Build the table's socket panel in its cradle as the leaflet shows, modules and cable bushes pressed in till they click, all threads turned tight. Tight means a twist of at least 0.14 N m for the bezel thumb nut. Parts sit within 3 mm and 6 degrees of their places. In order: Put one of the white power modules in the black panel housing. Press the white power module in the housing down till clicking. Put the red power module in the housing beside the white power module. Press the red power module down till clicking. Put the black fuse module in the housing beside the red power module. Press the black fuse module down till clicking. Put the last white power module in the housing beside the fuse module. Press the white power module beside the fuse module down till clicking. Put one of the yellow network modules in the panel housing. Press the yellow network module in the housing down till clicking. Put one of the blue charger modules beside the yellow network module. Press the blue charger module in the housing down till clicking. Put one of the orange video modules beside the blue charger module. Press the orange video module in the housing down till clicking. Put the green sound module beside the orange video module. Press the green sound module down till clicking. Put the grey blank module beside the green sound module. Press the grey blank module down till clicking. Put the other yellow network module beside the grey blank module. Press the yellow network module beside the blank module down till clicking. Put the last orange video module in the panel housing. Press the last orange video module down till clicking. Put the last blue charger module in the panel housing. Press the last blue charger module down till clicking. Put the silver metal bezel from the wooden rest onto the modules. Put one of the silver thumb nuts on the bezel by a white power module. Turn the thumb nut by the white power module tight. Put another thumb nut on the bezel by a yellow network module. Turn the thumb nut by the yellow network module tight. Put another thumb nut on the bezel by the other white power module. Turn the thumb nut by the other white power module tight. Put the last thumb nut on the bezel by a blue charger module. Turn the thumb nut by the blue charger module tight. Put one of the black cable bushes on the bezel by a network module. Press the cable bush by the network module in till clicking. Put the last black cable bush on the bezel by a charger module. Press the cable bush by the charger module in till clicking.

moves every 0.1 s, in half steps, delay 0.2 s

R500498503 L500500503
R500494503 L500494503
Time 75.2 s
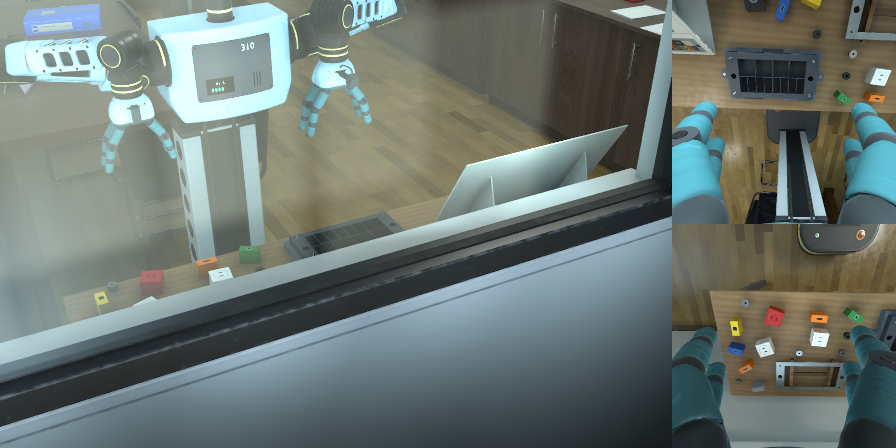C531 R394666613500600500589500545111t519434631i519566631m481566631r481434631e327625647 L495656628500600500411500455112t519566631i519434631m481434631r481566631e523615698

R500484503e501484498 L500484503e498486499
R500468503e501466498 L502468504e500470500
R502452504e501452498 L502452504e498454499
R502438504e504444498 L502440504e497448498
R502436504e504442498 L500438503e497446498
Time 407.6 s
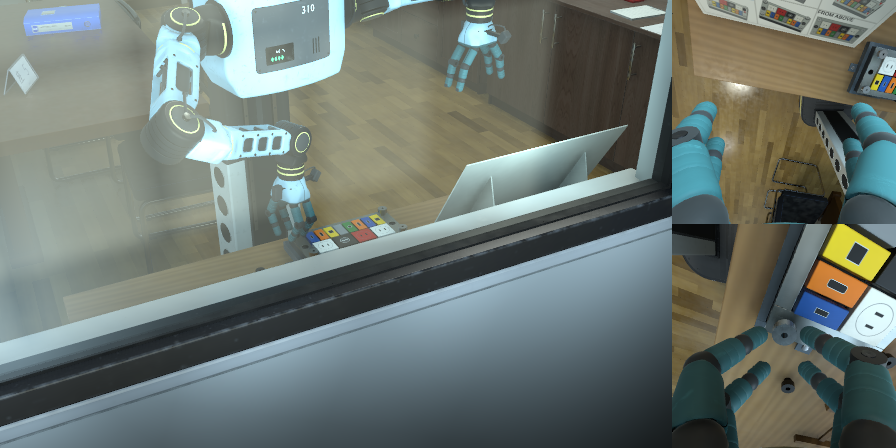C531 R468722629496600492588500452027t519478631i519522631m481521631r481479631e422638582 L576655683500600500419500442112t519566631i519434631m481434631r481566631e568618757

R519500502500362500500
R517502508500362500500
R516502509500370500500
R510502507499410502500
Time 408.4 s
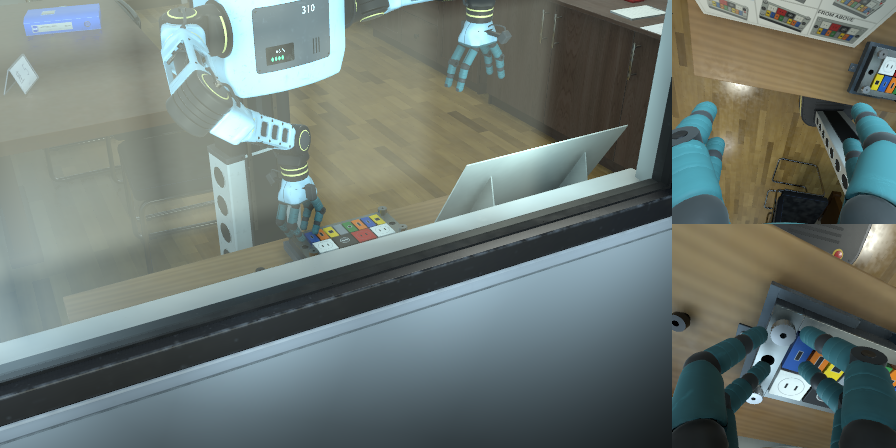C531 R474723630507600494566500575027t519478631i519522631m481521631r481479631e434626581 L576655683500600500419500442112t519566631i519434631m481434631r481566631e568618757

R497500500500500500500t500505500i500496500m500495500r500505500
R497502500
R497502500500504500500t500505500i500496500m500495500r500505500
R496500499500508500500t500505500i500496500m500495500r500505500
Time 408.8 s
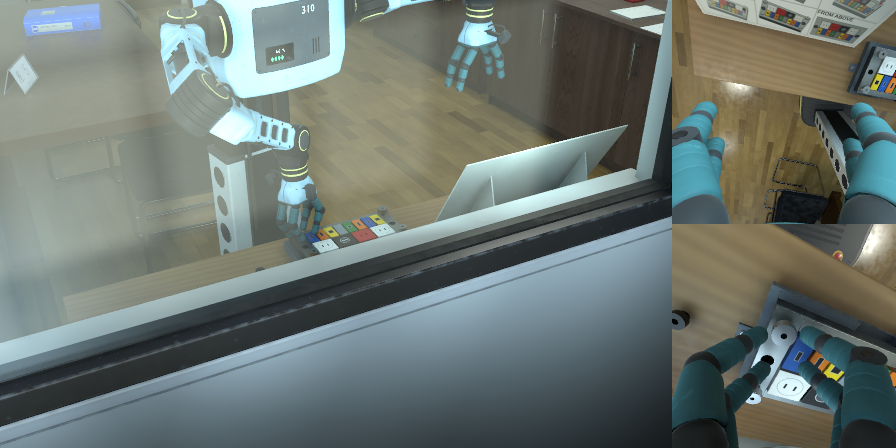C531 R474723630507600494566500576023t519481631i519520631m481519631r481481631e434626581 L576655683500600500419500442112t519566631i519434631m481434631r481566631e568618757

R496500499500518500500t500499500i500496500m500495500r500504500
R494500498500532500500t500503499i500495499m500496499r500505499
R489500494500568500500t500509496i500487495m500489495r500512495
R483500492500606500500t500515494i500480491m500482491r500519491
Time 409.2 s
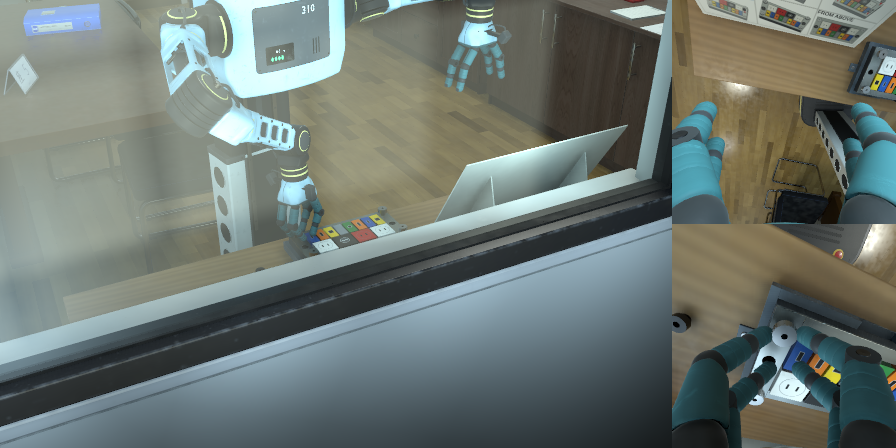C531 R474723630506600494571500571019t519483631i519518631m481514631r481486631e433627581 L576655683500600500419500442112t519566631i519434631m481434631r481566631e568618757

R479500494500630500500t500515494i500479490m500483491r500517491
R477498497498638499500t500515494i500478490m500487493r500513493
R477498500498640499500
R478498506498640499500
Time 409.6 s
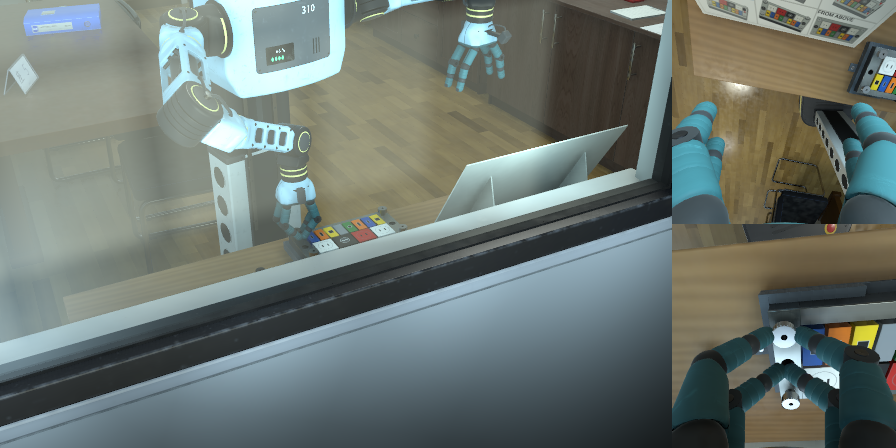C531 R471723629501600492599501515014t519485630i519516630m481506627r481495628e426634582 L576655683500600500419500442112t519566631i519434631m481434631r481566631e568618757

R480500510500640500500
R480500513500640500500
R485498516500642500500
R488498519498642499500
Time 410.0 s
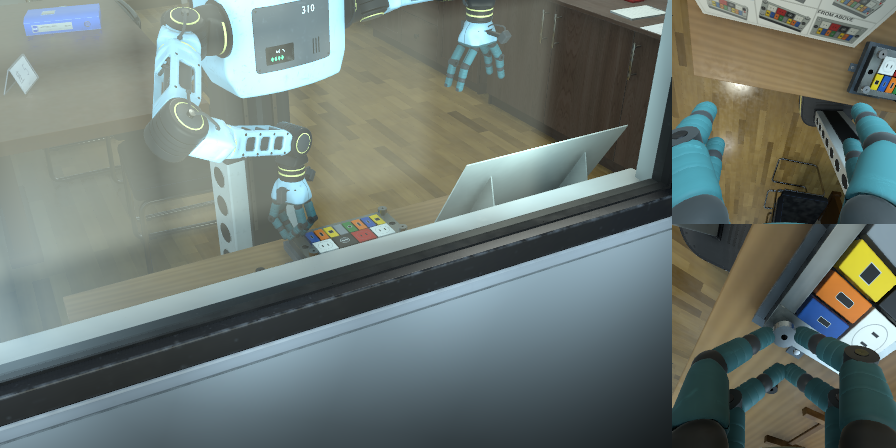C531 R468723630494600493576500435014t519485630i519516630m481506627r481495628e419642584 L576655683500600500419500442112t519566631i519434631m481434631r481566631e568618757

R493500520498640499500
R497500520498640499500
R501498521500640500500
R505498519500640500500
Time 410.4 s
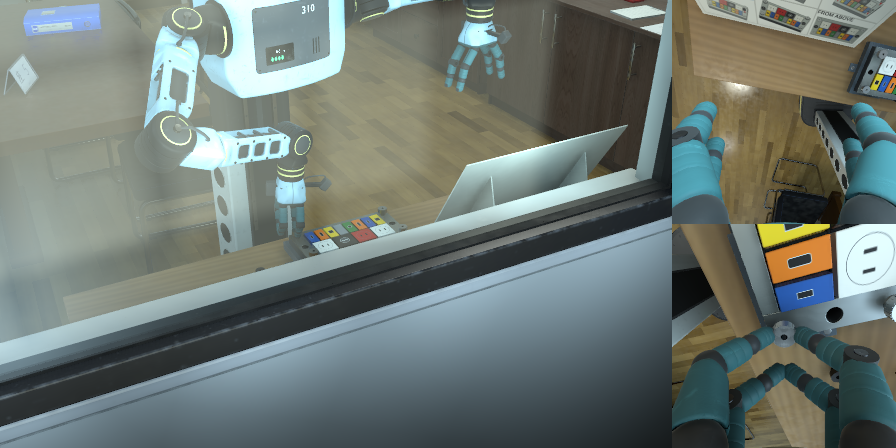C531 R466723633491600500499500400014t519485630i519515630m481506627r481495628e413649588 L576655683500600500419500442112t519566631i519434631m481434631r481566631e568618757

R508498516498642499500
R512500514498642499500
R514500511498640499500
R516498505498640499500
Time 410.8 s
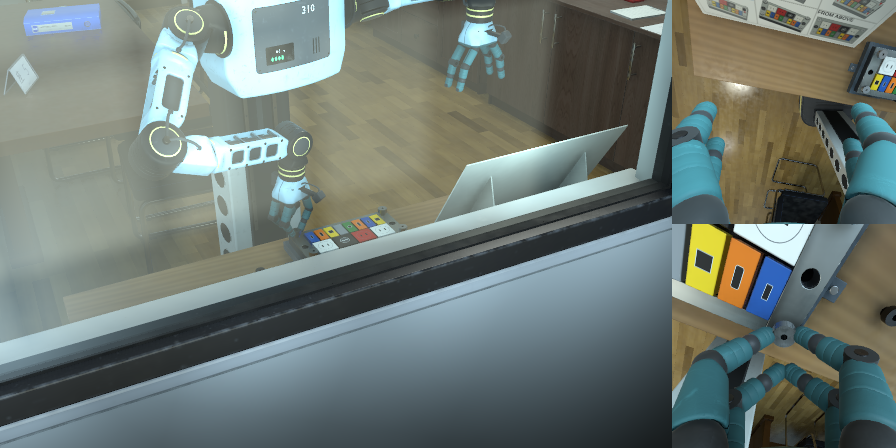C531 R468723637494600507423500436014t519485630i519515630m481506627r481495628e408655592 L576655683500600500419500442112t519566631i519434631m481434631r481566631e568618757

R517498501498640499500e478524526
R517498498498642499500
R515498494498642499500
R513498490500642500500
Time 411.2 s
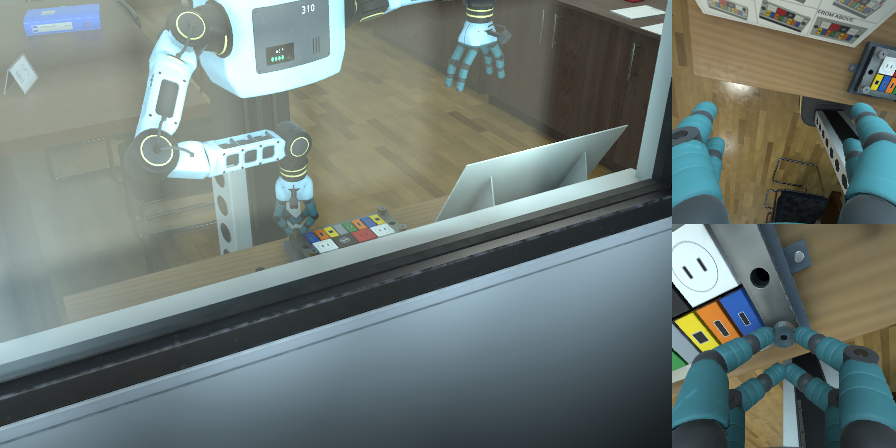C531 R472723638501600509401499517014t519485630i519515630m481506627r481495628e404660597 L576655683500600500419500442112t519566631i519434631m481434631r481566631e568617757

R511498486500640500500
R508498483498640499500
R503498482498640499500
R502498481498640499500
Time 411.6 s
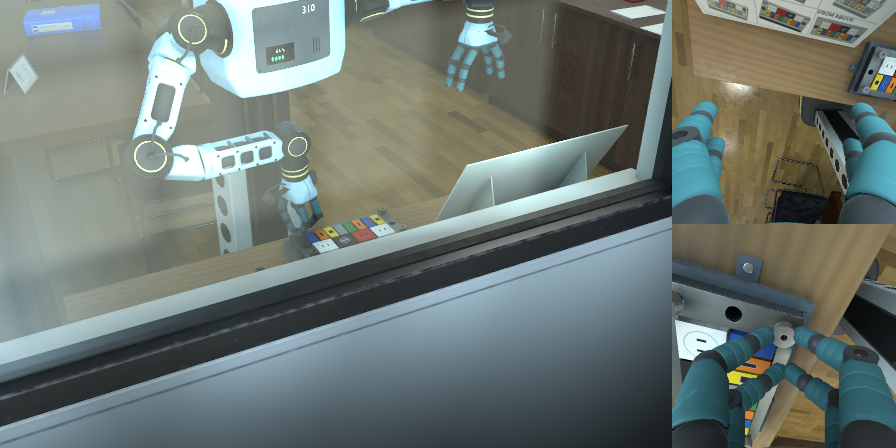C531 R475723635507600504459499591014t518485630i519515631m481506627r481495628e400665604 L576655683500600500419500442112t519566631i519434631m481434631r481566631e568617757

R496498482498640499500
R493498482497634500500e489526544
R494498488497594500500e495518529
R495498494
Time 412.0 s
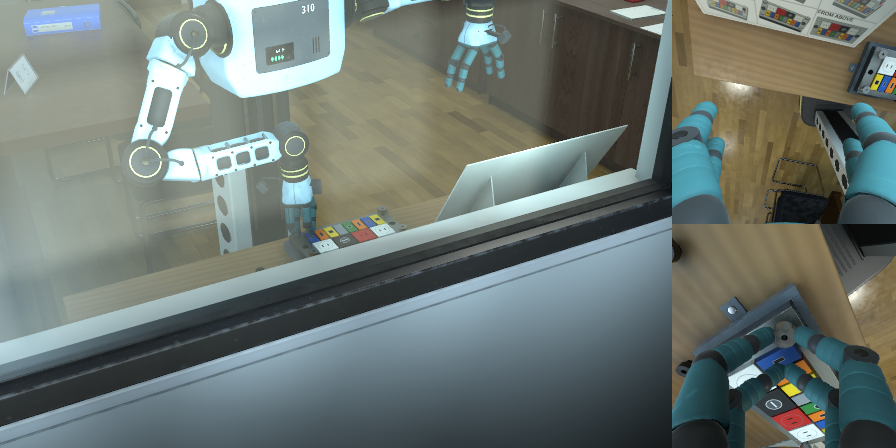C531 R475723631508600497542500591014t518486630i519516631m481506627r481495628e397670612 L576655683500600500419500442112t519566631i519434631m481434631r481566631e568617757

R497498498500514500500
hold
hold
R499496502t500510496i499483493m500490496r500510495
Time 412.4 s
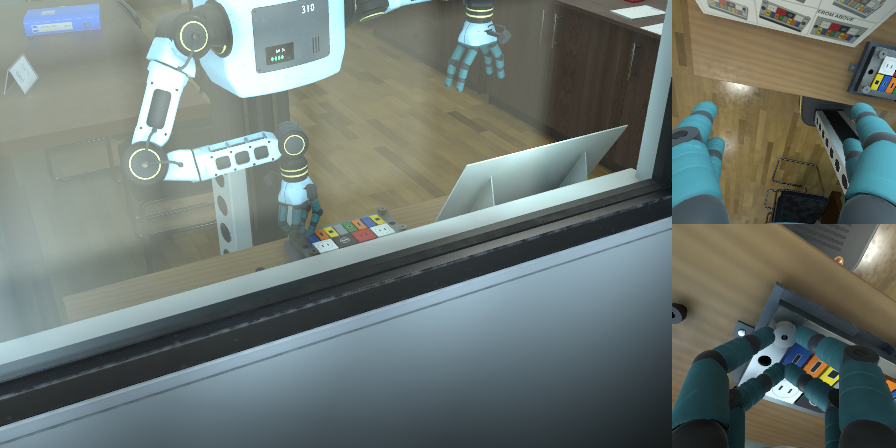C531 R474723630507600495560500580014t519486630i519516631m481506627r481495628e396671614 L576655683500600500419500442112t519566631i519434631m481434631r481566631e568617757

R499496502498498499500t500503499i500494498m500497499r500503499
R499496502500492500500t500499500i500501500m500501500r500499500
R500496503500478500500t500497500i500503500m500503500r500497500
R501496508500442500500t500495500i500505500m500505500r500495500
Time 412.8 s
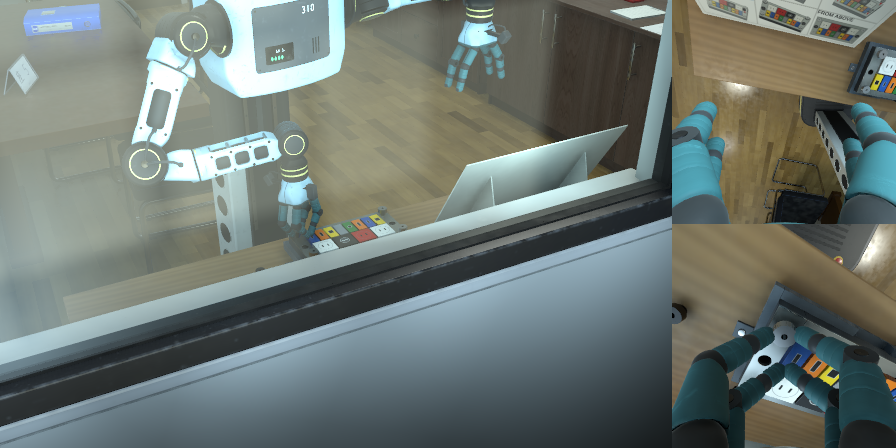C531 R474723630507600495559500581016t519484631i519517631m481507628r481494628e396671614 L576655683500600500419500442112t519566631i519434631m481434631r481566631e568617757

R503496515500404500500t500494500i500505500m500509502r500489502
R501498518500378500500i500503500m500510502r500489502
R498498519500370500500t500499500i500501500m500509502r500490502
R493498520503368500500
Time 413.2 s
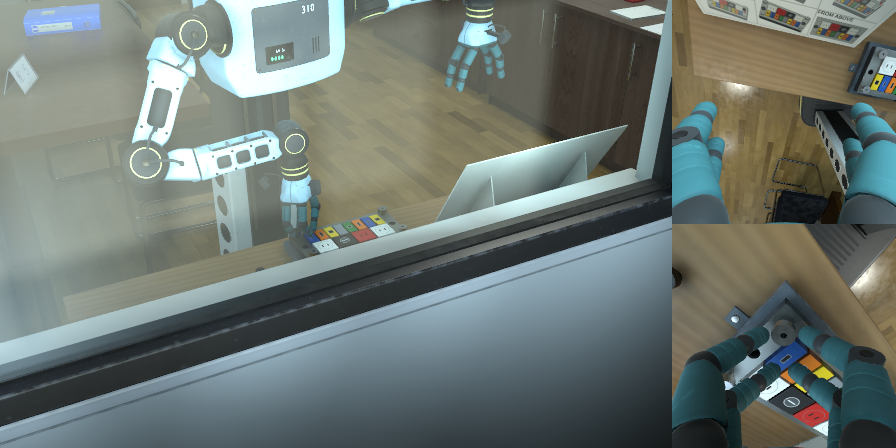C531 R475723633509600499504501600027t519478631i519522631m481516630r481484630e398668608 L576655683500600500419500442112t519566631i519434631m481434631r481566631e568617757

R490500520502368501500m500504501r500496501
R488500516502368501500
R485500513500368500500
R481498511503368500500
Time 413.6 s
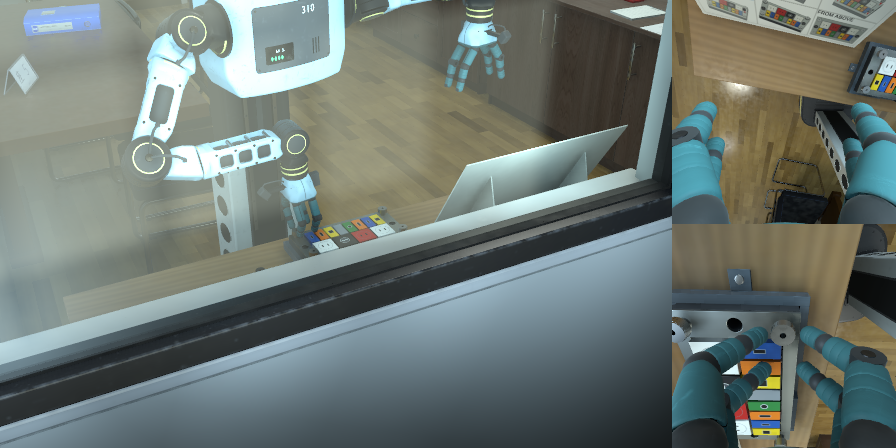C531 R474723636507600505437500578027t519479631i519522631m481520631r481479631e401664602 L576655683500600500419500442112t519566631i519434631m481434631r481566631e568617757

R480498507503368500500
R479498504500368500500
R477500500500368500500
R478498496500368500500
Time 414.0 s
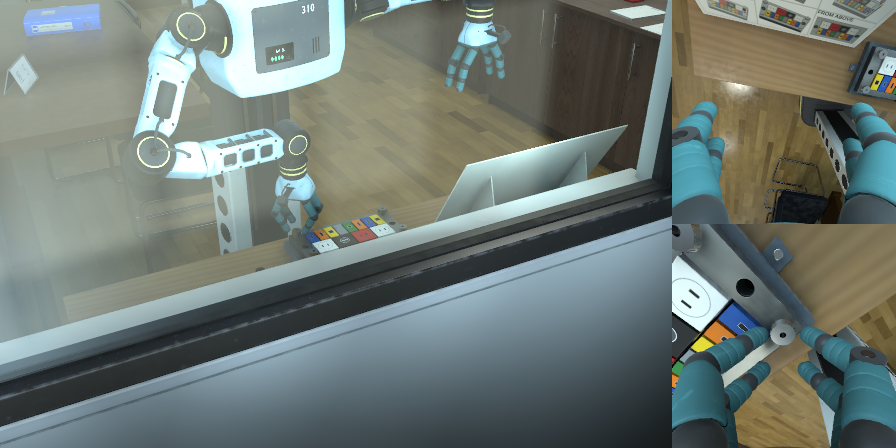C531 R471722638501600509400500508027t519479631i519522631m481521631r481479631e404659596 L576655683500600500419500442112t519566631i519434631m481434631r481566631e568617757

R480498493502368501500e529466469
R483498489502368501500
R485500486500366500500
R488500483500366500500
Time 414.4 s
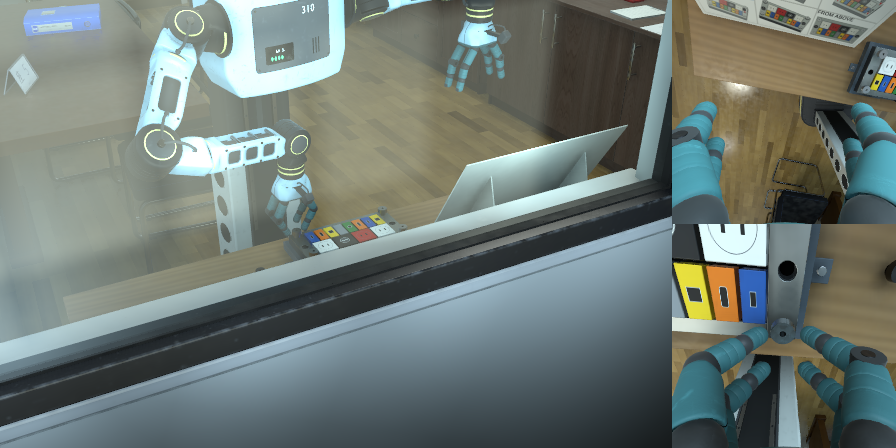C531 R467722636493600506433500426027t519479631i519522631m481521631r481479631e409653591 L576655683500600500419500442112t519566631i519434631m481434631r481566631e568617757

R492498481500368500500
R495498481502368501500
R499498482502368501500
R503500482500368500500
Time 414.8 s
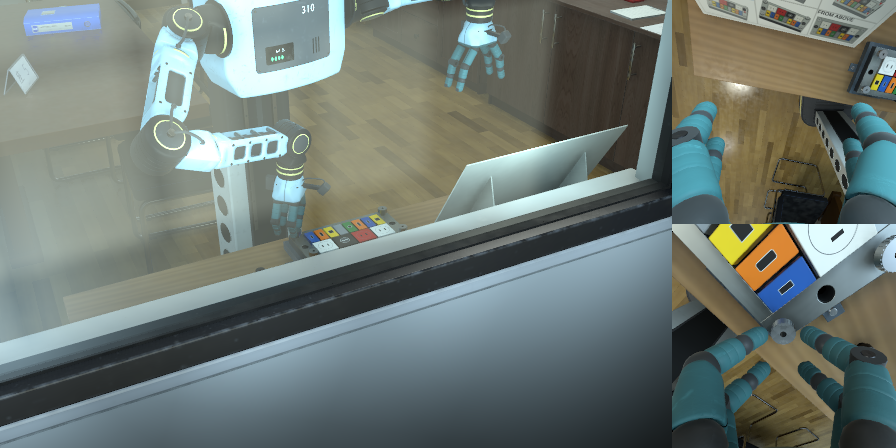C531 R466722633491600500499500400027t519479631i519522631m481521631r481479631e413647587 L576655683500600500419500442112t519566631i519434631m481434631r481566631e568617757

R508500483500368500500
R509500484500368500500
R513498487500368500500
R516498492500368500500
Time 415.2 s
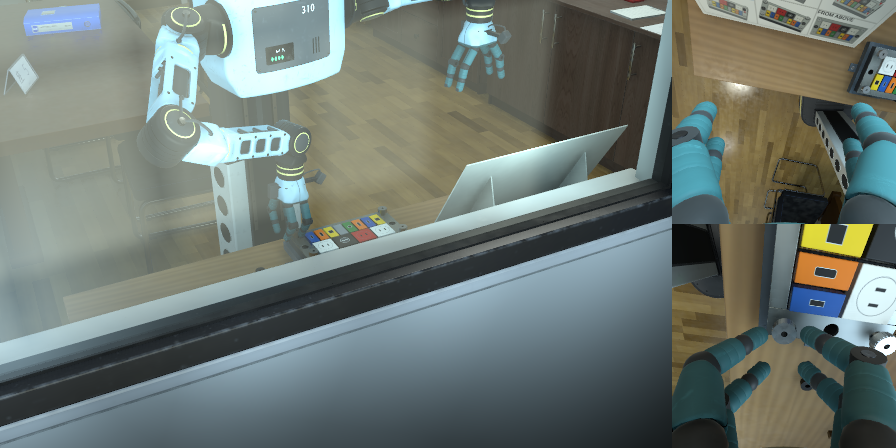C531 R467722630494600494572500431027t519479631i519522631m481521631r481479631e419641584 L576655683500600500419500442112t519566631i519434631m481434631r481566631e568617757

R516498495500368500500
R518498499500368500500
R518498503500368500500
R517502508500366500500
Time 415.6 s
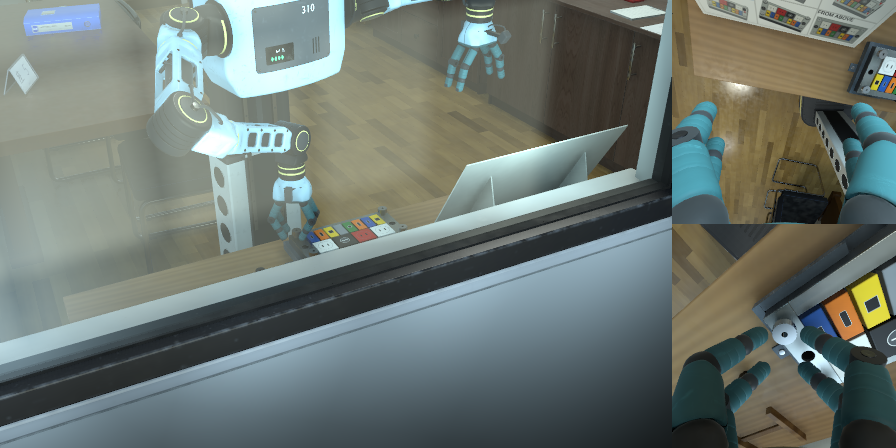C531 R471722629502600491599499515027t519479631i519522631m481521631r481479631e425634582 L576655683500600500419500442112t519566631i519434631m481434631r481566631e568617757

R513504510500372500500
R508504506499412502500
R503500502500456500500
hold
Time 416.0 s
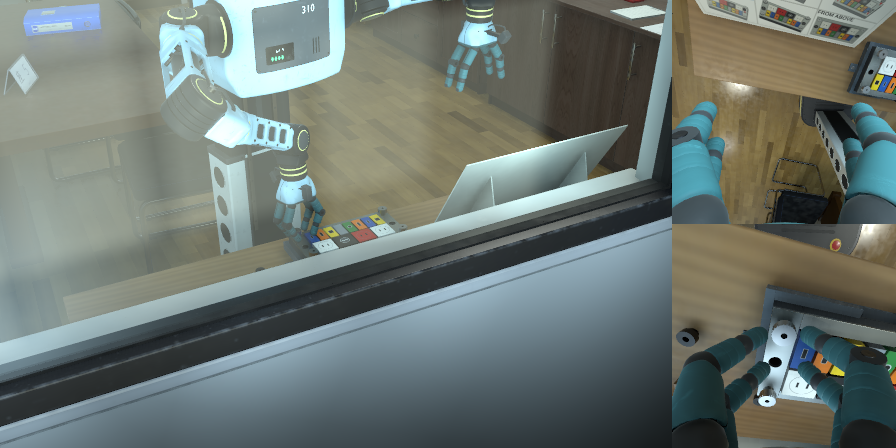C531 R474723630507600494569500572027t519479631i519522631m481521631r481479631e433627581 L576655683500600500419500442112t519566631i519434631m481434631r481566631e568617757

R497498500500498500500
hold
hold
R497502500t500504500i500495500m500496500r500504500
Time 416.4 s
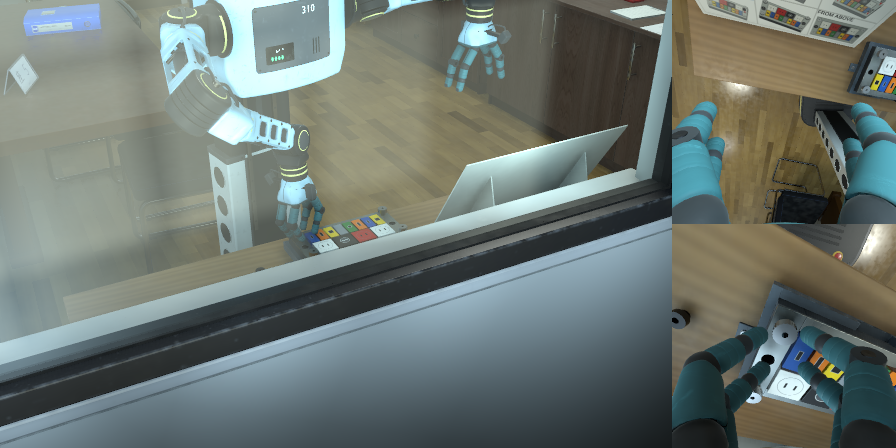C531 R474723630507600494565500576027t519479631i519522631m481521631r481479631e434626581 L576655683500600500419500442112t519566631i519434631m481434631r481566631e568617757

hold
R497502500500504500500t500504500i500495500m500496500r500504500
R497502500500510500500t500504500i500495500m500496500r500504500
R496500499500518500500t500504500i500499500m500496500r500504500
R494500498500532500500t500499500m500496500r500504500
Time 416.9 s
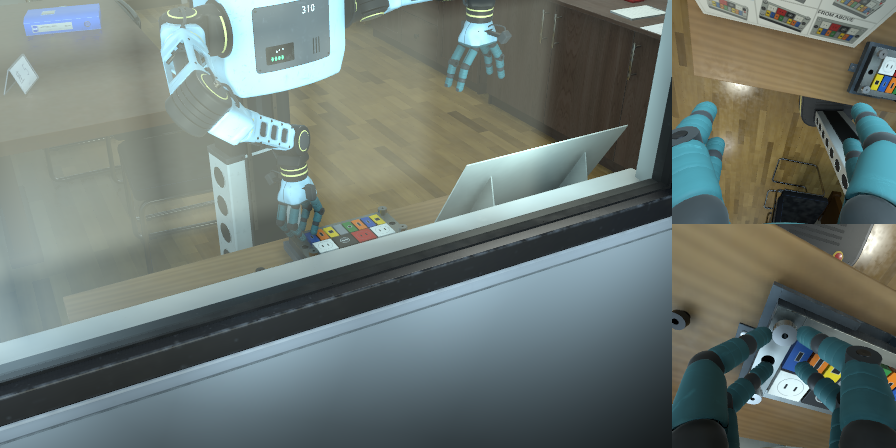C531 R474723630506600494567500574017t519483631i519517631m481517631r481483631e434626581 L576655683500600500419500442112t519566631i519434631m481434631r481566631e568617757

R491500496500568500500t500504499i500491497m500494498r500506498
R485500493500604500500t500509496i500482493m500487494r500514494
R479500494500630500500t500515493i500476489m500481490r500519490
R477500497498638499500i500478490m500485492r500515492
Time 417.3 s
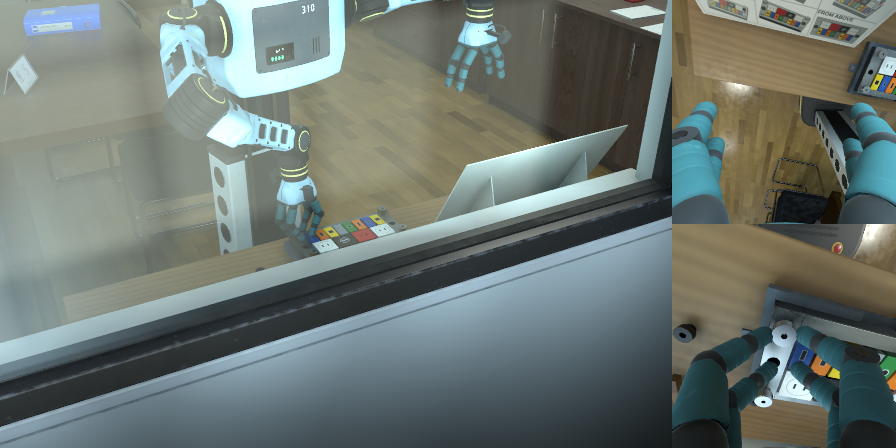C531 R473723629504600493585500553016t518484631i519516631m481512630r481488630e430630581 L576655683500600500419500442112t519566631i519434631m481434631r481566631e568617757

R476500502498640499500t500515494i500477489m500488494r500512494
R478498506498640499500
R480498510500640500500
R482500514500640500500
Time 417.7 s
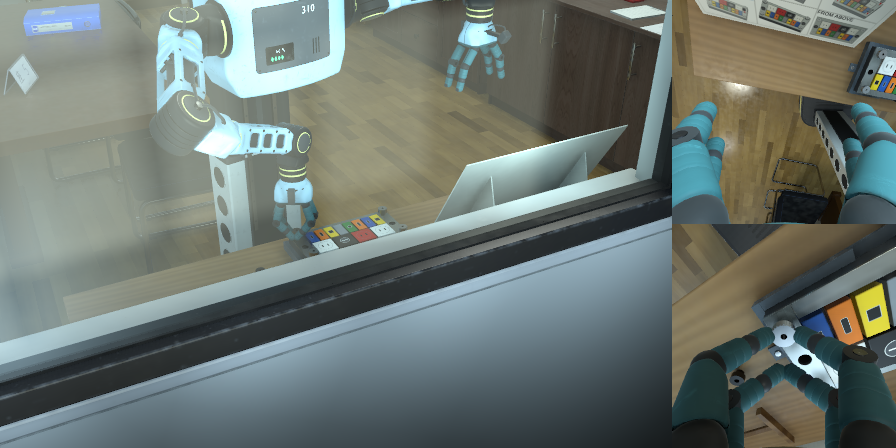C531 R469723629497600492596500472014t518485630i519515631m481506627r481495627e422639583 L576655683500600500419500442112t519566631i519434631m481434631r481566631e568617757

R485500516500642500500
R488500519498642499500
R491500521498640499500
R496498522498640499500
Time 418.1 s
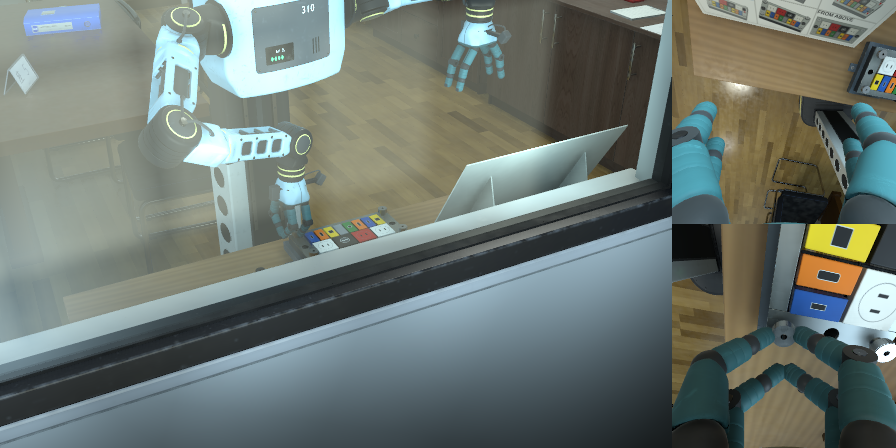C531 R467723631492600497541500409014t518485630i519515631m481506627r481495627e416646586 L576655683500600500419500442112t519566631i519434631m481434631r481566631e568617757

R501498521500640500500
R505500519500640500500
R509500517500640500500
R512500514498640499500
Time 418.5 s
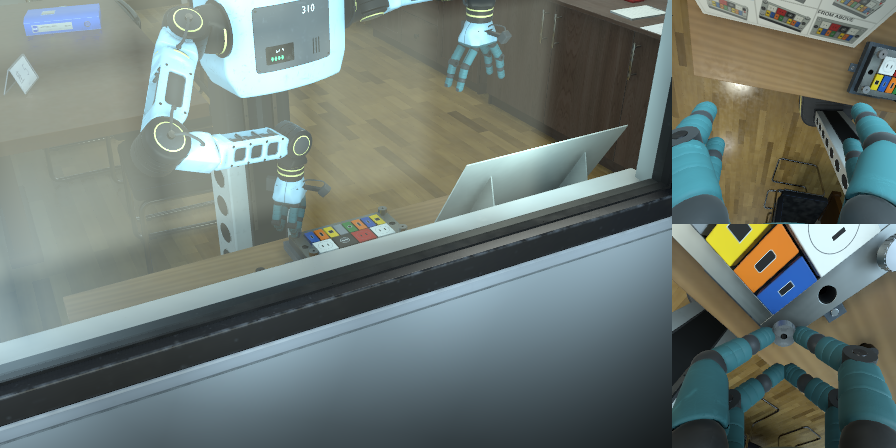C531 R467723635492600504457500410014t518485630i519515631m481506627r481495627e410652590 L576655683500600500419500442112t519566631i519434631m481434631r481566631e568617757

R516498509498642499500
R518498506498642499500
R519498502498642499500
R517500498498640499500
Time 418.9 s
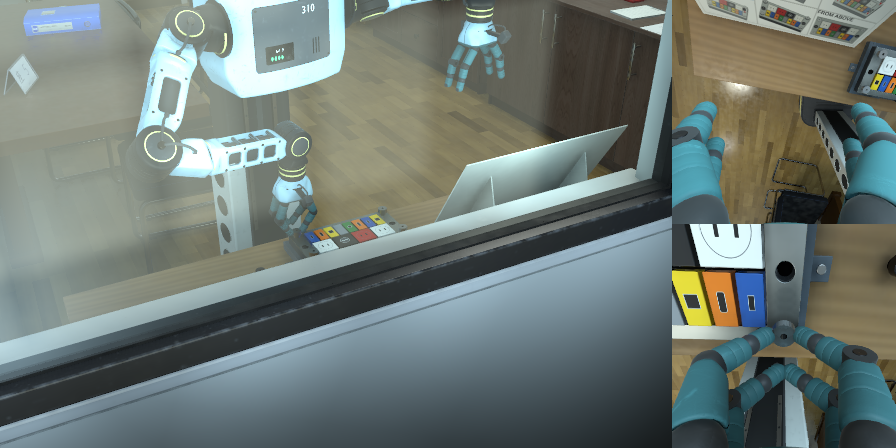C531 R470723638497600508403500474014t518485630i519515631m481506627r481495627e405658595 L576655683500600500419500442112t519566631i519434631m481434631r481566631e568617757

R516500492498640499500e480524530
R516498489498640499500e481524531
R511498486498642499500e482526534
R508498483498642499500
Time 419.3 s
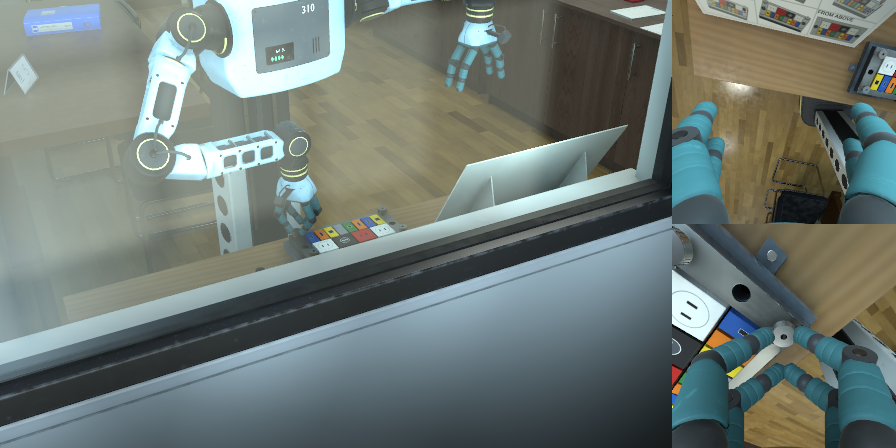C531 R473723637504600507418500557014t518485630i519515631m481506627r481495627e402663601 L576655683500600500419500442112t519566631i519434631m481434631r481566631e568617757

R505498481500640500500
R500498480500640500500
R495498481498640499500
R492498481498634499500
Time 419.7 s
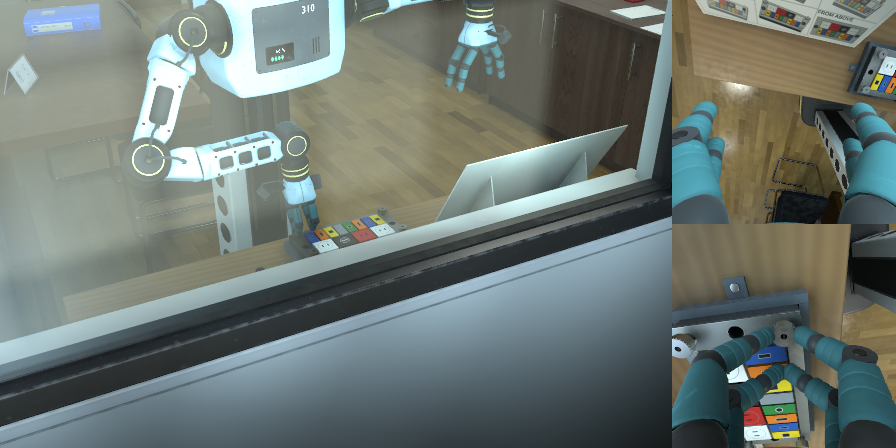C531 R475723634508600501491499600014t518485630i519515631m481506627r481495627e398668608 L576655683500600500419500442112t519566631i519434631m481434631r481566631e568617757

R491498488498592499500
R494498495500546500500
R497498500499514502500
hold
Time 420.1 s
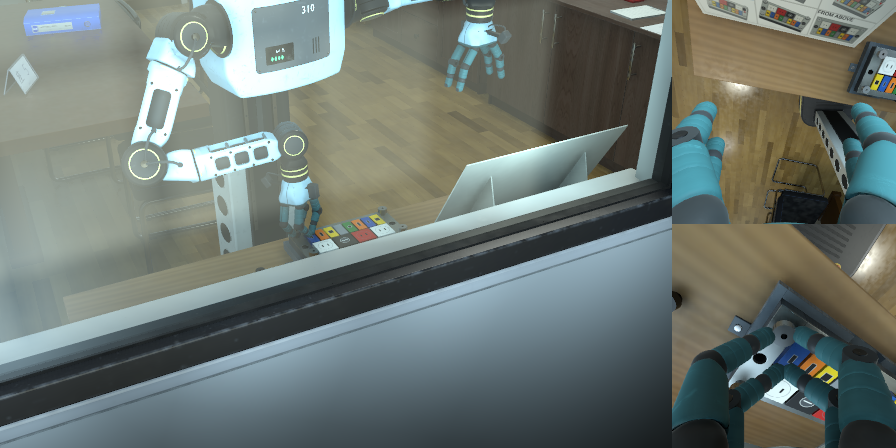C531 R474723630507600495558499582014t518485630i519515631m481506627r481495627e396672615 L576655683500600500419500442112t519566631i519434631m481434631r481566631e568617757

R497498500
hold
hold
hold
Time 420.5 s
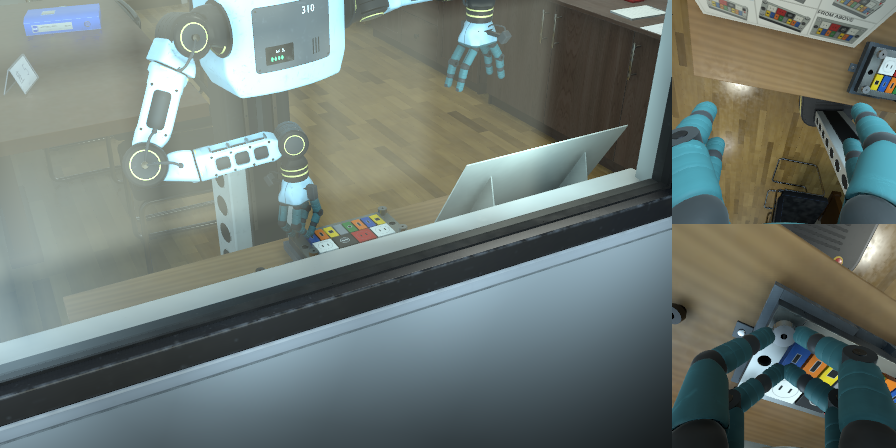C531 R474723630507600495560500580014t518485630i519515631m481506627r481495627e396672615 L576655683500600500419500442112t519566631i519434631m481434631r481566631e568617757

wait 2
R497496500t500507497i500488495m500494497r500506497
R497494500500498500500t500499500i500499500m500501500r500501500
R499494502500492500500t500498500i500502500m500502500r500498500
R499494504500478500500t500496500i500504500m500504500r500496500
R501496508500442500500t500496500i500504499m500504500r500495500
R502498514500406500500m500503500
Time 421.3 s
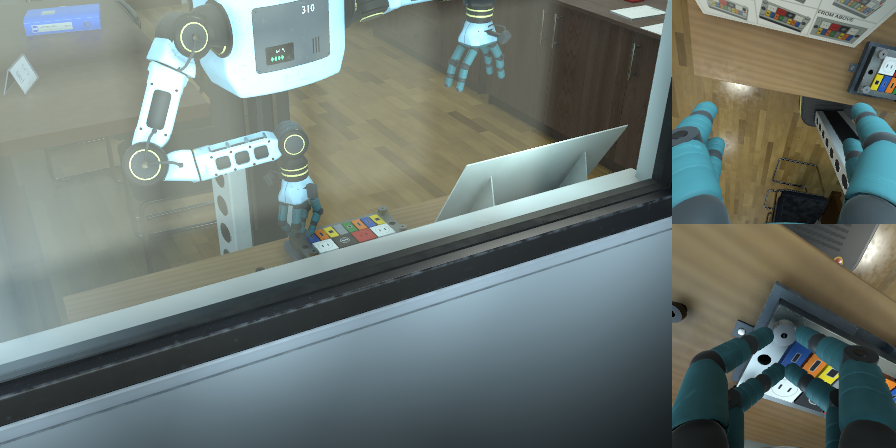C531 R474723631507600495558500582018t518483630i519517631m481508627r481493628e397672614 L576655683500600500419500442112t519566631i519434631m481434631r481566631e568617757

R502498517501380498500i500502500m500507502r500492502
R498500519501372498500m500508503r500491503
R495500519500368500500m500508503r500492503
R491500518500368500500t500499501m500506502r500494502
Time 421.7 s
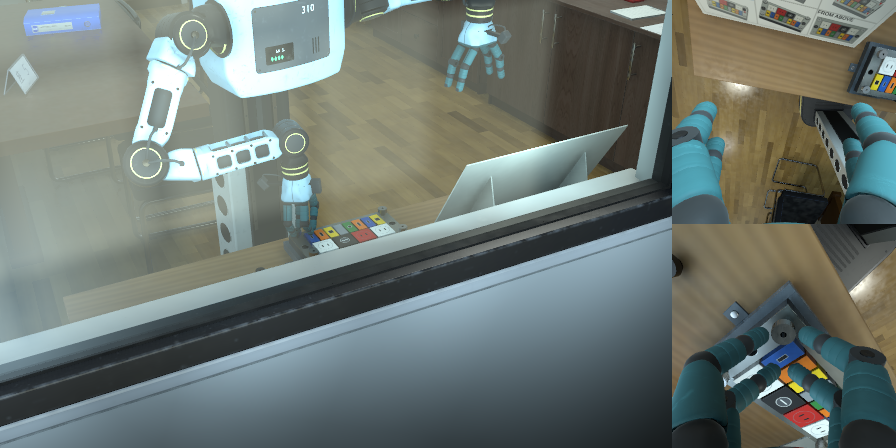C531 R475722633509600499504500600025t518479630i519521631m481513628r481487629e398668608 L576655683500600500419500442112t519566631i519434631m481434631r481566631e568617757

R488498516502368501500m500504501
R483498515502368501500e522468459
R481498511502368501500
R480500507500370500500r500499500
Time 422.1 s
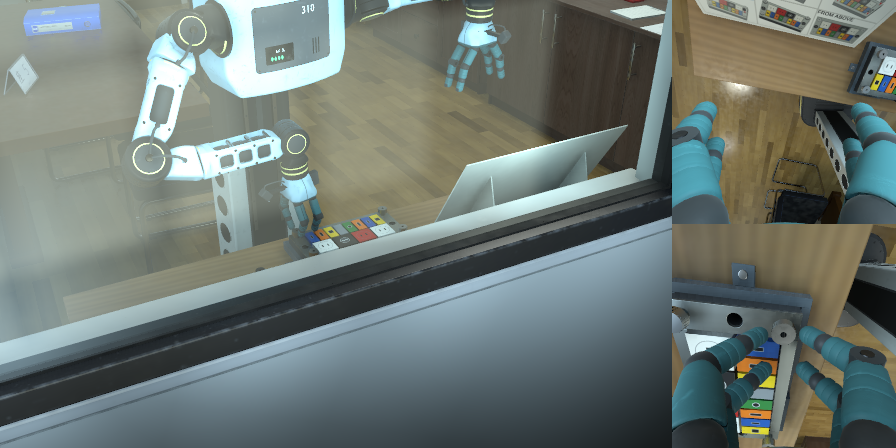C531 R474722636506600506430500572026t518478631i519521631m481520631r481480631e402663601 L576655683500600500419500442112t519566631i519434631m481434631r481566631e568617757

R479500504502370501500
R479498501502368501500
R480498497502368501500
R480498493503368500500
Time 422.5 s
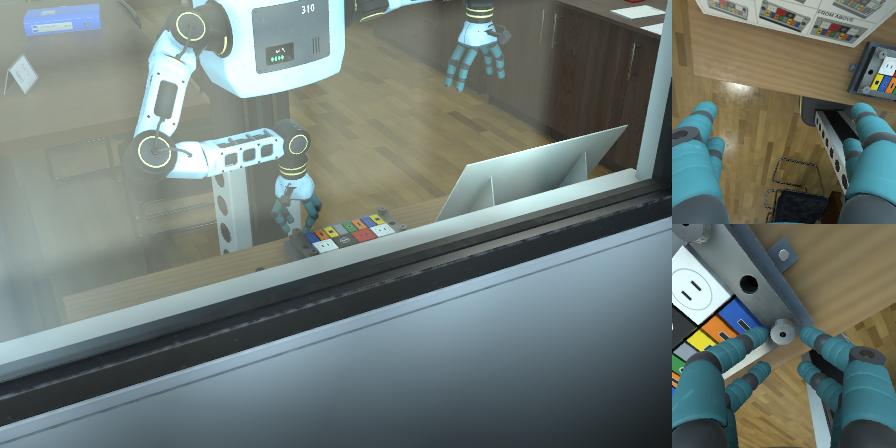C531 R470722638499600508401500489026t518478631i519521631m481521631r481479631e405658595 L576655683500600500419500442112t519566631i519434631m481434631r481566631e568617757

R481500488501370498500
R484500485500368500500
R488498483500368500500
R491498483500368500500
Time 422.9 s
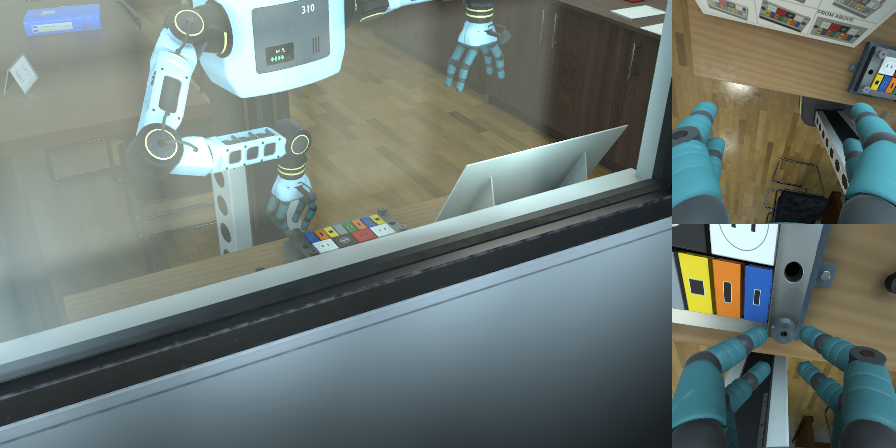C531 R467722636494600506432500427026t518478631i519521631m481521631r481479631e409652590 L576655683500600500419500442112t519566631i519434631m481434631r481566631e568617757

R496498482502370501500
R499500482500370500500
R503500480500368500500
R506498482500368500500
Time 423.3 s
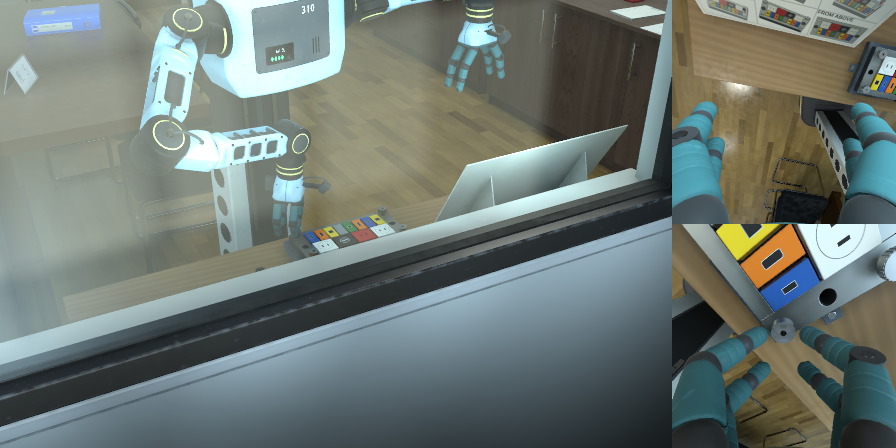C531 R466722633492600499506500400026t518478631i519521631m481521631r481479631e414647586 L576655683500600500419500442112t519566631i519434631m481434631r481566631e568617757

R511498486500368500500e539458482
R513498487500368500500
R514498491500368500500
R515498494499370502500
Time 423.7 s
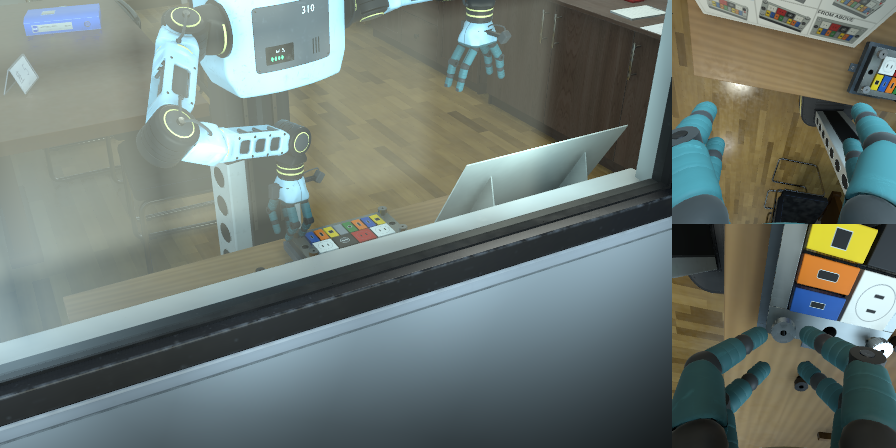C531 R468722630495600493577500436026t518478631i519521631m481521631r481479631e420640583 L576655683500600500419500442112t519566631i519434631m481434631r481566631e568617757

R518498499499370502500
R518500503500368500500
R518502506500368500500
R514504508500374500500
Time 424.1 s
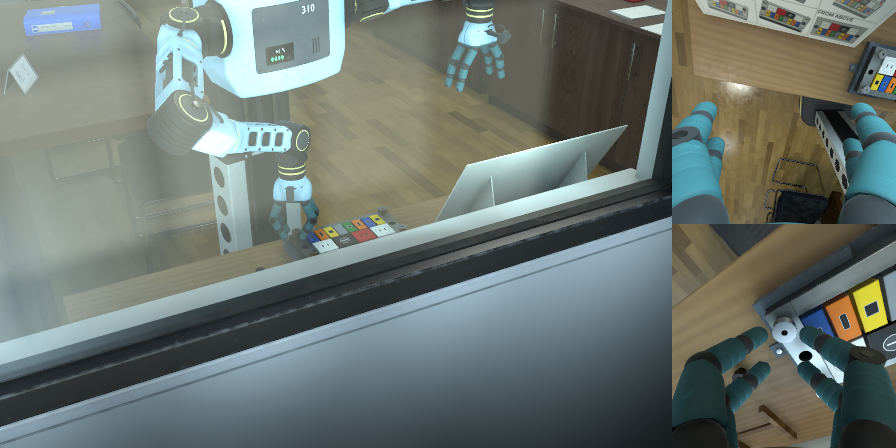C531 R471722629501600491599500512026t518478631i519521631m481521631r481479631e427632581 L576655683500600500419500442112t519566631i519434631m481434631r481566631e568617757

R508502506500412500500
R502500504502454501500
hold
R497500500500498500500
